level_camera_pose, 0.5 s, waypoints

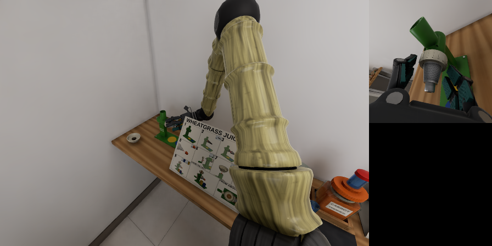R -83 504 713, -91 41 5, 38 77 52, 72. Base. Head -39 34. Camera 636, 0 56 83, 100 0 0
R479626428409541505538577552072 B500500500 E500500

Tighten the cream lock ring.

R479626429424560526555538575072
